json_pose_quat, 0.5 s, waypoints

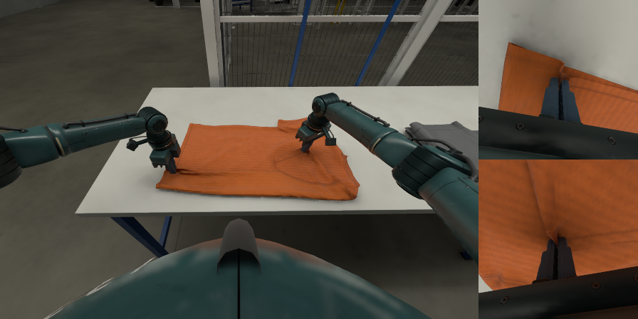R 623 -258 824, 12 0 -99, -49 87 -5, 3. L 521 234 823, -1 0 -100, 100 -4 -1, 3. Base. Head 0 48. Camera 108 0 1334, 67 0 -74, 0 -100 0
{"right": {"position": [0.623, -0.258, 0.824], "rotation": [0.056, -0.257, 0.965, -0.013], "gripper": 0.003}, "left": {"position": [0.521, 0.234, 0.823], "rotation": [0.002, -0.722, -0.692, 0.002], "gripper": 0.003}, "base": [0.000, 0.000, 0.000], "head": [-0.002, 0.839]}

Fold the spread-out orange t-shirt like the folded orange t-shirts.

{"right": {"position": [0.623, -0.259, 0.824], "gripper": 0.018}, "left": {"position": [0.522, 0.234, 0.823], "gripper": 0.018}, "head": [-0.003, 0.839]}
